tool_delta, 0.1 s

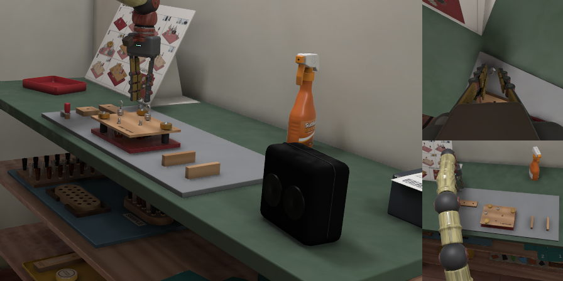R -185 377 1870, 0 100 -1, 89 0 -45, 27. Base. Camera 435, 2 26 97, 100 -7 0

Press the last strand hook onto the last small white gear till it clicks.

R500501518500500500500 B500500500
